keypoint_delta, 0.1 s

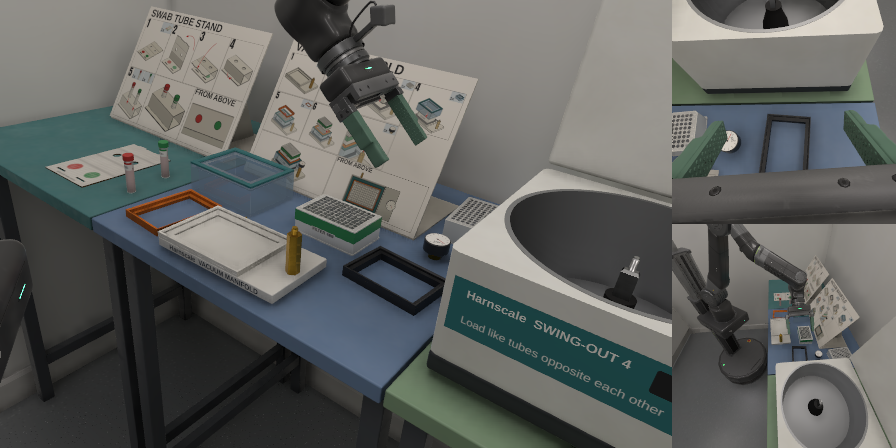R 106 241 696, 60 70 -39, -54 0 -84, 110. Base. Camera 1281, 4 47 88, 100 -9 0

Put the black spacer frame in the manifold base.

R509551522504495470477494490 B500500500
